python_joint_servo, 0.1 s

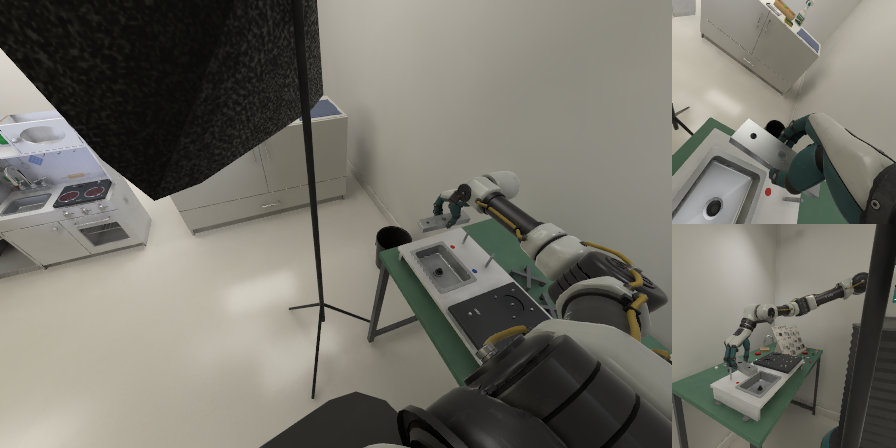R joints 2 67 75 69 -49 -2, 421 -656 992, 0 1 -100, 98 -22 0, 36, tips 16 21 124, 24 72 125, 7 71 125, -10 43 56, -22 42 50. Torso joints 462. Base. Head -30 44. Camera 61 -48 1568, 62 -36 -70, -50 -87 0
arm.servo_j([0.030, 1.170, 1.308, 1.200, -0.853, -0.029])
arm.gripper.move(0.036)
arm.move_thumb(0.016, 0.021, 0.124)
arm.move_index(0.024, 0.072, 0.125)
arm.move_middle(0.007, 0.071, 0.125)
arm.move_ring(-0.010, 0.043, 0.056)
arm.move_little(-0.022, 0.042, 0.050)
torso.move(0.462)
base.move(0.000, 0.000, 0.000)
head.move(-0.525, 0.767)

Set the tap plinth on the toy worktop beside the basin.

arm.servo_j([-0.020, 1.174, 1.306, 1.018, -0.824, 0.338])
arm.gripper.move(0.022)
arm.move_thumb(0.019, 0.050, 0.115)
arm.move_index(0.022, 0.057, 0.122)
arm.move_middle(0.006, 0.057, 0.120)
arm.move_ring(-0.011, 0.044, 0.055)
arm.move_little(-0.021, 0.042, 0.050)
head.move(-0.523, 0.767)
